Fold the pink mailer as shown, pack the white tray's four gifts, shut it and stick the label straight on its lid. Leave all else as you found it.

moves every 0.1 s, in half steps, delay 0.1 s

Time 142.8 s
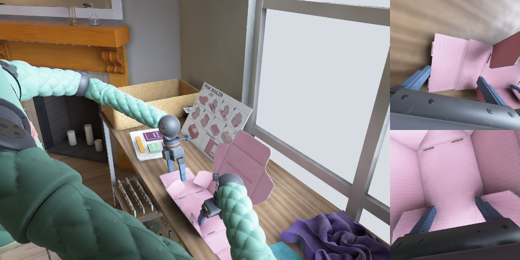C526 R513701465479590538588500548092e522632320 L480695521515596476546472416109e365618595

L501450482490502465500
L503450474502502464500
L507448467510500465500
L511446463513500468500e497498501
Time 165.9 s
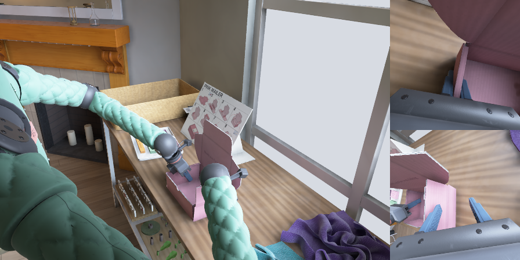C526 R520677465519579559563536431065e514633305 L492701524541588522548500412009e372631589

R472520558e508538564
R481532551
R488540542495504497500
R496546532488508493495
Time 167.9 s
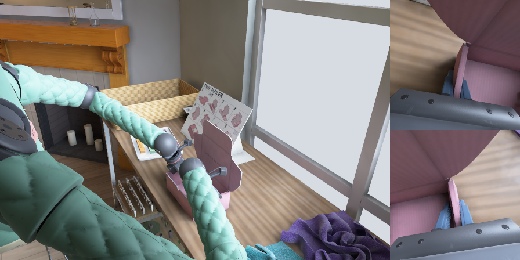C526 R519697478543587526549502413020e517651339 L492701524541588522548500412009e372631589

R506508490495500497490
R505508491495500497491
R504508493495500497493
R504508493496500500493
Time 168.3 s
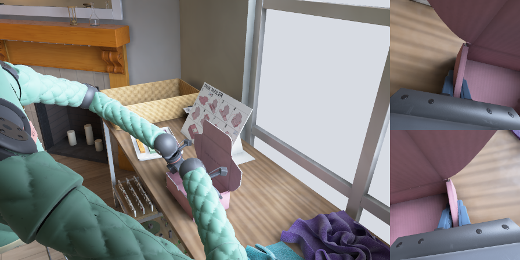C526 R520697477544586525549501413012e517651339 L492701524541588522548500412009e372631589

R502506497497500501495
R502506497498500499495
R502506497498500499495
hold
R501506498500500500505
R501514498
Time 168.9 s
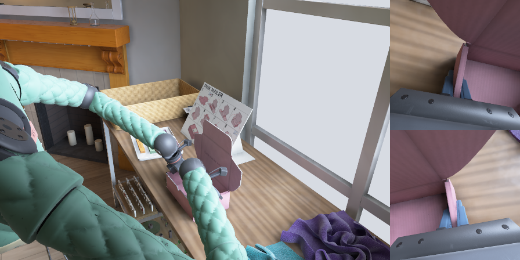C526 R520697477544587524549500413009e517651340 L492701524541588522548500412009e372631589

R501522498
R501530498
R501532498
R501532498500498500500
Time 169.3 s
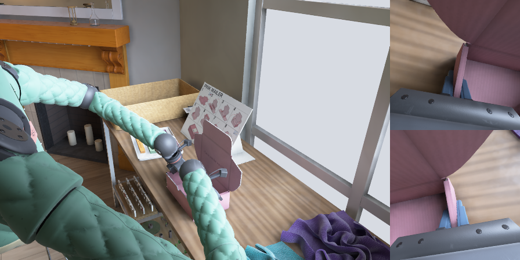C526 R520699477544587524548500412010e516651340 L492701524541588522548500412009e372631589

R501534498
R503532499
hold
hold
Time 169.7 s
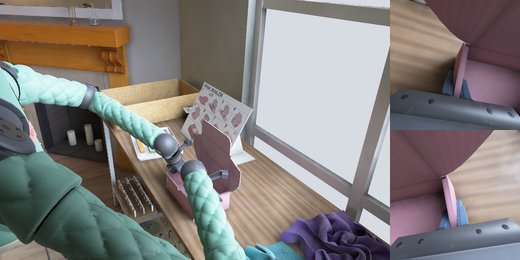C526 R519700476541588522548499412010e516652340 L492701524541588522548500412009e372631589

hold
R500500500500500500500 L500500500500500500500
hold
hold
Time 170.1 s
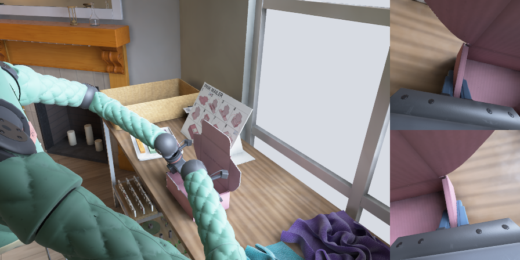C526 R519701477541589522548499412010e516652340 L492701524540589522548500412009e372631589

hold
R495494497500500500500 L495494497500500500500
hold
hold
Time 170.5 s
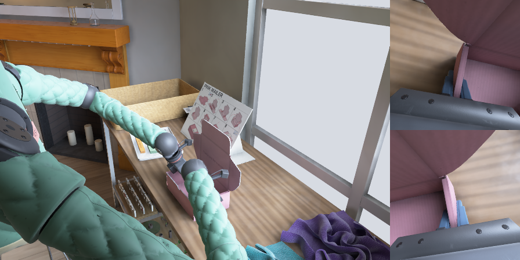C526 R519700477540589522548499412010e516652340 L492700524540589522548500412009e372631589

R499498497
hold
R499498497500500500517 L499498497500500500517
hold
hold
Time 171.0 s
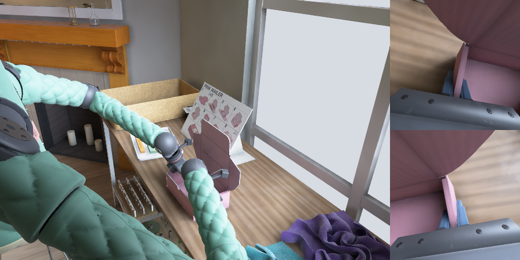C526 R519700477540589522548500412015e516652340 L492700524540589522548500412009e372631589

hold
hold
hold
R503492499504498493507 L503490499504500493507
R505480498505498491500 L507474499506500490500
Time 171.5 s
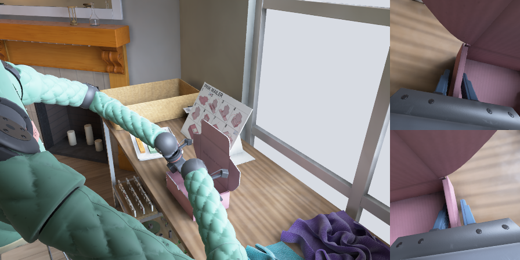C526 R519700477541589522548499412033e516652340 L492700524540589522548500412033e372631589

R500462496503500495503 L504454497504500493504
R496438495501500498500 L498436495
R490424494500500500504e519476506 L492424493500498500503e510474510
R488420493e520474509 L489422491e512470511
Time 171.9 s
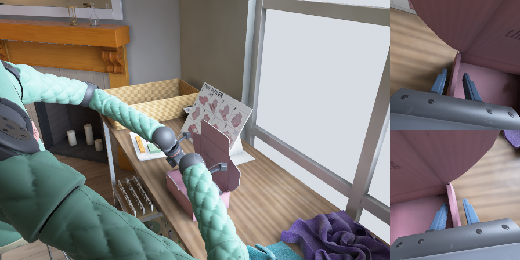C526 R519691476544587524549499413040e517650339 L492690524544587524548500412040e371629590

R491418483500490500500e519466490 L474424506501500503504
R496420466501474498500e518452455 L449434531500504504500
R503432454503458499500e516438422 L433452563498504508507
R510452453502446501500 L434482594497506510500
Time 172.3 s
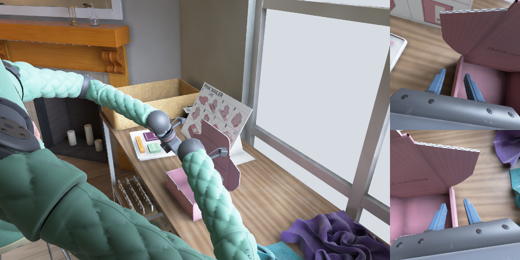C526 R518674472541586529559499419040e521642335 L485676528542588523548500412051e367620594

R518468455502440501500 L445502616496506511508
R523476458502438501500 L454510623493508512500e408450518
R526478462503438499500 L457508627493508512507e418450512
R527478467504438500500 L456506624496506511500e427458508
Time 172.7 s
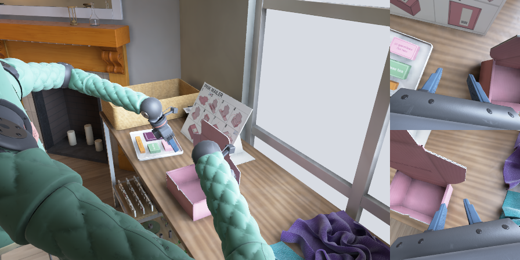C526 R522668463525586544587500451040e522629315 L474676552536592518543500410066e345609599

R531482474503436502500 L453508625496506511507e436464504
R536482481502436501500 L454508623495506513500
R541484488503436499500 L454506623495508513508
R544488495503436499500 L455506622496508511500
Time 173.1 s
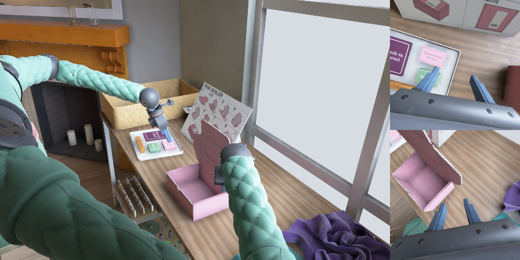C526 R529664458502585552600501494040e521617304 L464678578529595512539500408081e329600600

R545490502503438499500 L457506623496506511507
R544490506503438499500 L457506623496506511500e482484499
R528492527503448499494 L455510622496506511506e493486501
R494494561500464500500 L455516619497506510500
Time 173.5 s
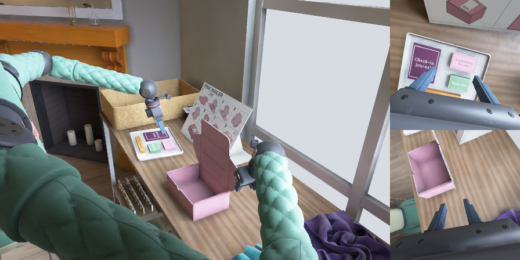C526 R538662459479584550593501537040e524614307 L455680604521597507534500406094e321596599

R471498573500480500476 L456526604498504508500
R469496560 L462536577500502504500
R480496532501500498483 L474532543
L488512514
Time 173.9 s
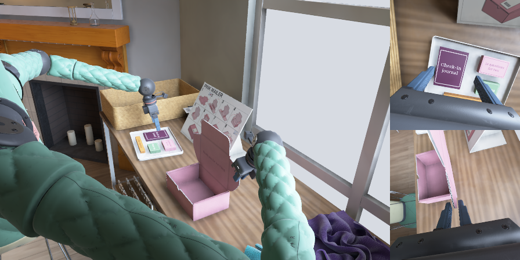C526 R534662473473584547587501549006e528617320 L447687623517598505531499405094e318595599

R497498498
hold
L501498498
hold
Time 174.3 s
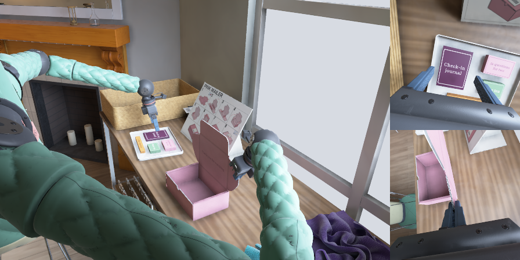C526 R533662473474584547587500549002e529618322 L446688624517598506531500405094e317595599

hold
hold
hold
R498498495 L497494496
hold
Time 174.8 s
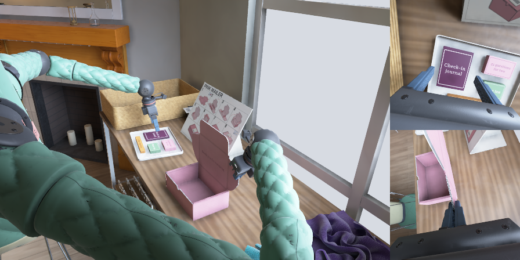C526 R533662474474584547587500549002e529618322 L446688624517598506531500405094e317595599

hold
hold
L499518497500500500508
L499538497500500500510
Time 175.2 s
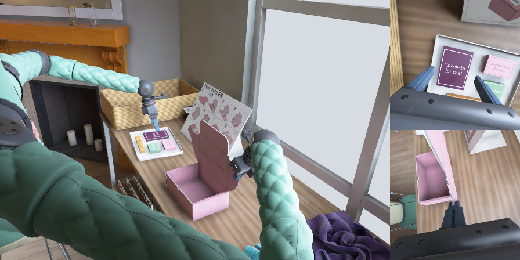C526 R533662473474584547587500549002e529618322 L446688624517598506531500405094e317595599

L500550496
L501548498
L501540498
L497528496500500500496
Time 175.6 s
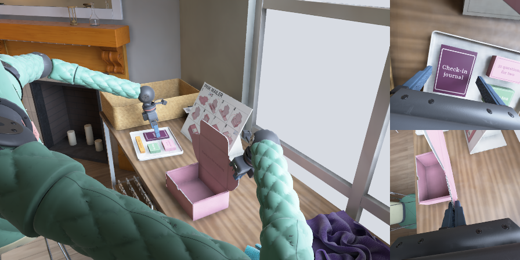C526 R533662473474584547587500549002e529618322 L446697624517598505531500405104e320598599

L497510496
hold
L501496498500500500496
hold
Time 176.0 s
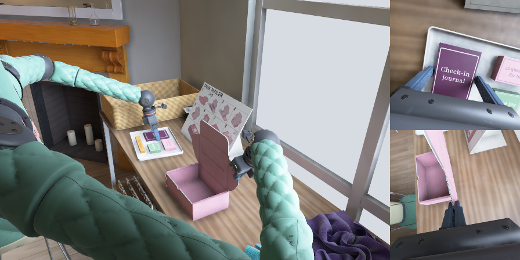C526 R533662473474584547587500549002e529618322 L446701624517598505531500405100e320600599

L499496497500500500496
hold
L499496497502500501496
hold
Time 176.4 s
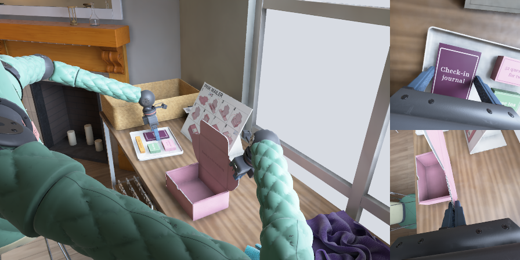C526 R533662473474584547587500549002e529618322 L446701624517598505531499405093e321600599

L499496497500500500496
hold
hold
L498490499
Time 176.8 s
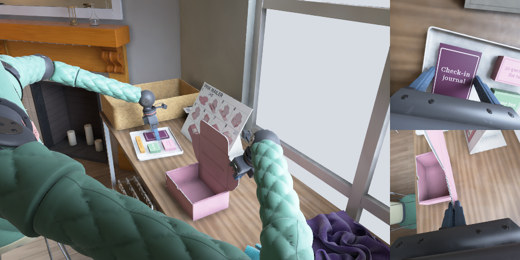C526 R533662473474584547587500549002e529618322 L446701624516599505531500405090e321600599

L499454497
L502416492e494474503
L509404464500498500500
L519420428500496500500
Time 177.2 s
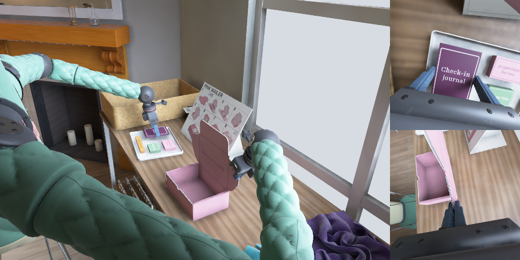C526 R533662473474584547587500549002e529618322 L446693624517598505531500405089e319597599

L531446394500494500500
L538468374500492500500
L538482366500492500500e547518506
R499498497 L539482364500492500500e559522505
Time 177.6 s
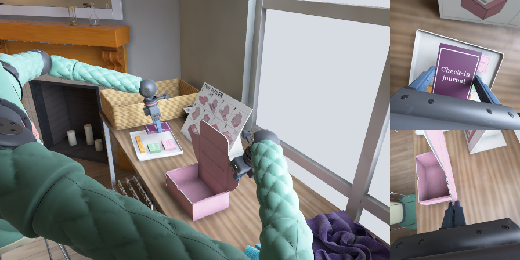C526 R533662473474584547587500549002e529618322 L452682605516598506535500406089e320596599

L539480364500492500500e563522505
L538482361500492500500e573528504
L538480366500492500500e579530502
L538480366498494499500e585534499
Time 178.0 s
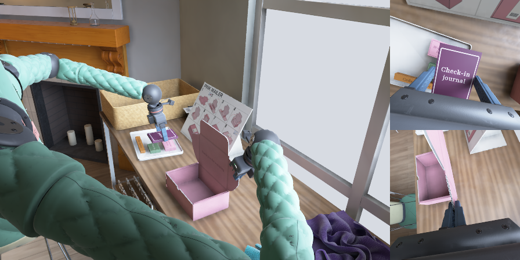C526 R533662473474584547587500549002e529617322 L461679577516598508541501409089e331599600

L542480363498494499500e596536496
L540482367500492500500e603538491
L548484369500494500500e615540486
L555486373500496500500e626540479
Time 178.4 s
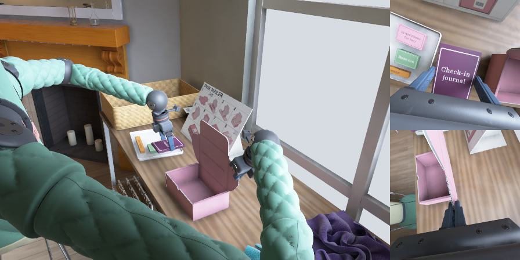C526 R533662473474584547587500549002e529618322 L469675549516598508546500411089e348606600

L565490371e637542471
L572490375e639540463
L573492380e637538455
L572494382498500499500e635534447
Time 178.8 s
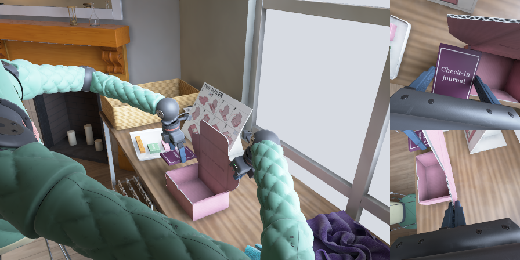C526 R533662473473584547587500549002e529618322 L483674523515598509548500412089e374613595

L567508388e623536443
L558528404e603538443
L535562442
L513588477
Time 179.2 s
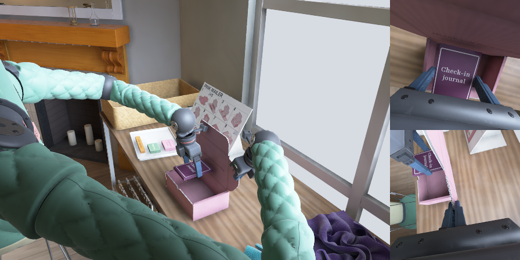C526 R533662473473584548587500549002e529618322 L497676501515598508548500412089e399620585

L497600501
L494598503e494544483
L495572502
L498536499
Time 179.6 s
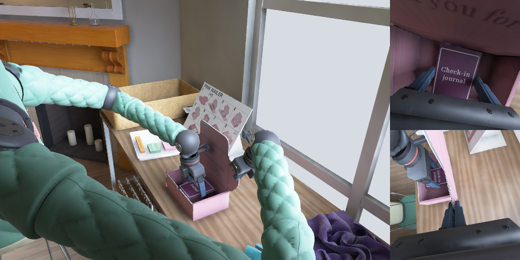C526 R533662473474584547587500549002e529618322 L499696498515598508548500412089e400630580

L500512500
hold
L497496501
hold
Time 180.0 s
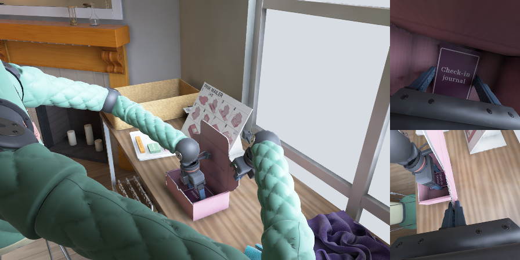C526 R533662473473584547587500549002e529618321 L499701498516598508548500412089e399632579

hold
hold
L498498503
L497498505
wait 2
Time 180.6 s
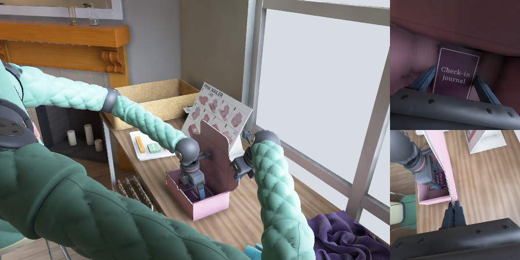C526 R533662473473584547587500549002e529618322 L499701498516598508548500412089e399632579

hold
L497498501500500500513
hold
hold
hold
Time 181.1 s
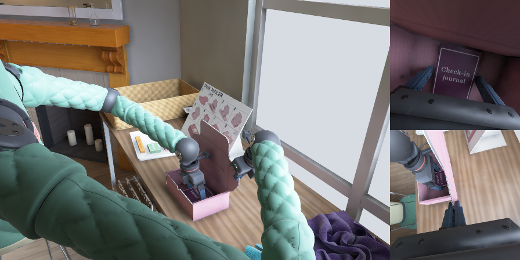C526 R533662473473584547587500549002e529618322 L499701498516598508548500412102e399632579

L497476501
L497428501
L495384504e514448517
L488372514
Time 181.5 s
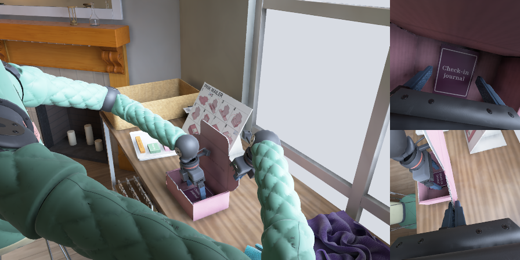C526 R533662473473584547587500549002e529618322 L499695499516598508548500412102e399630580

L474392538500502500500
L451442576502506501500
L437478605500506500500
L430496617499506502500e382466551
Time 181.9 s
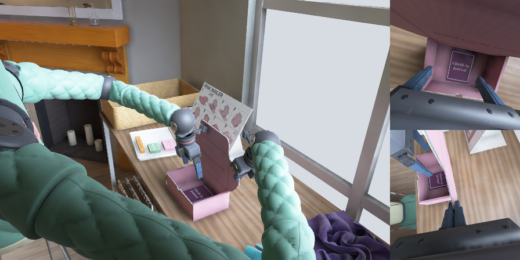C526 R533662473473584547587500549002e529617322 L494675506516598508546500411102e393619588

L434502619499506502503e387464543
L442504621500508500500e389466535
L452506624500508500500e397472525
L464506626500506500500e412472518
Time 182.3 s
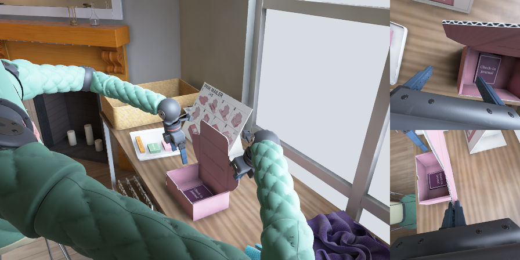C526 R533662473474584547587500549002e529618322 L481675531516598507541500409105e367611597

L472508629502506501500e426474514
L476510631502506501500e435476510
L477510629500506500500e444480506
L477510629500506500500e450482504
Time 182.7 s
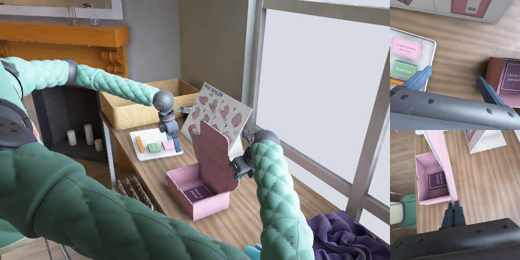C526 R533662473474584547587500549002e529617322 L474678558516599506537500407105e349605600

L473512627501506498500e455486503
L472516624503506499500e461490501
L471526614502504501500e473498499
L473536586e485504498
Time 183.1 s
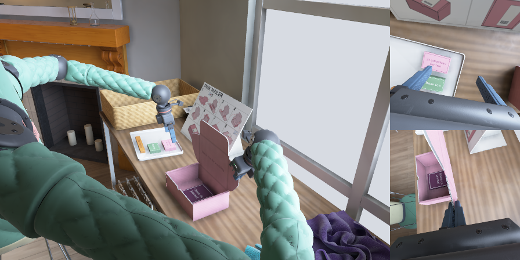C526 R533662473474584547587500549002e529618322 L468681585517598505533500406105e336601601

L478536552500502500500
L488518521
L496502503
hold
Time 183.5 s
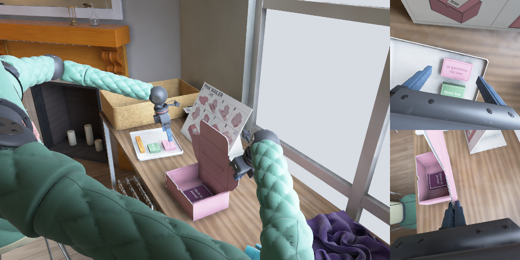C526 R533662473474584547587500549002e529618322 L464688598516599505531499405105e332601600

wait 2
L499496497
L500496496
L501494494
hold
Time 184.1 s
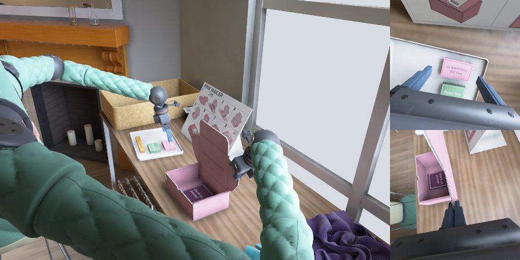C526 R533662473474584547587500549002e529618322 L464688597516599505531500405105e332601600

hold
hold
L501520494
L502542492500502500500
L502554492
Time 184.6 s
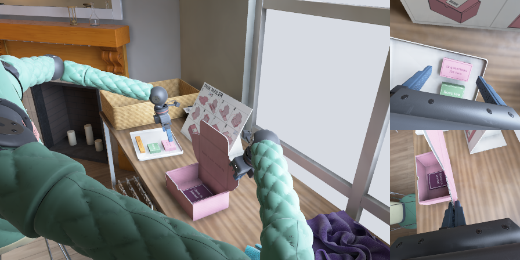C526 R533662473474584547587500549002e529618322 L464689597516598505531500405105e333601600

L502548497501502498500
L500536496
L498522495500500500496
L499506497
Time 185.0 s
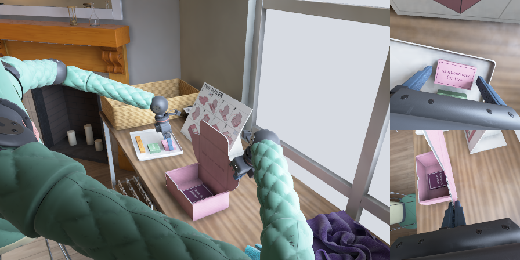C526 R533662473474584547587500549002e529618322 L465700596517598505530500405105e335606600

hold
L498496499502500501496
hold
L499496497501500498496
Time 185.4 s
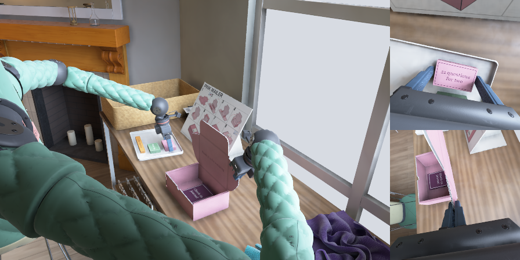C526 R533662473474584547587500549002e529618322 L465701596516599505530500405097e335606599

hold
L498496499500500500496
hold
L499496497500500500496
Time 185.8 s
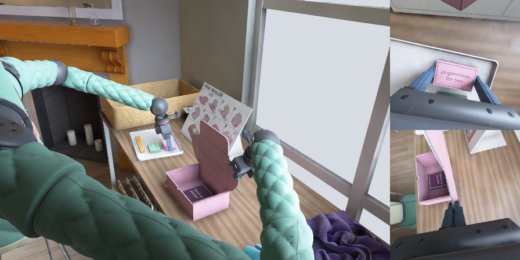C526 R533662473474584547587500549002e529618322 L465701596517598505530500405089e335606599

hold
L499496497500500500496
hold
hold
L499490497
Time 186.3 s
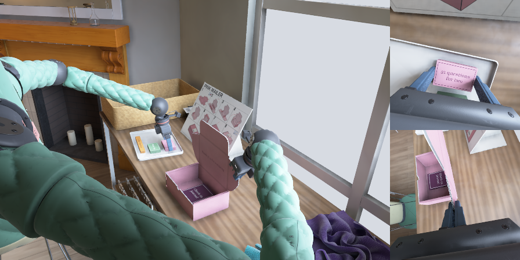C526 R533662473474584547587500549002e529618322 L465701596517598505530500405087e335606599

L499456497
L499420493e502474505
L504406463500498500500
L508418429500494500500
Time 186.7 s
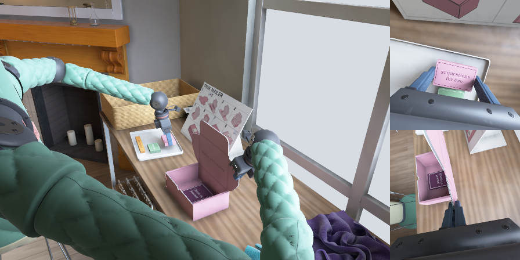C526 R533662473474584547587500549002e529618322 L465691595517598505530500405087e334603600

L510444396500490500500
L513464377500488500500
L515474366500488500500e556520499
L516474365500488500500e568522497
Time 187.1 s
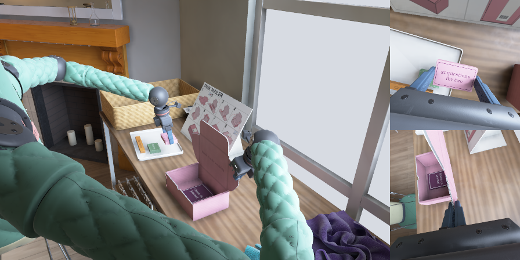C526 R533662473474584547587500549002e529618322 L468680573517598507537500407087e337602600

L515474369500488500500e574522495
L520474365500488500500e584528492
L533478374500490500500e601530487
L550482377499492502500
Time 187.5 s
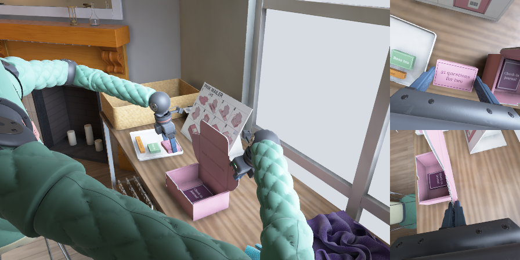C526 R533662473474584547587500549002e529617322 L472676546516598508545500411087e350606600

L568488387
L579490391
L583492395499500497500e633530457
L586492395e636526449
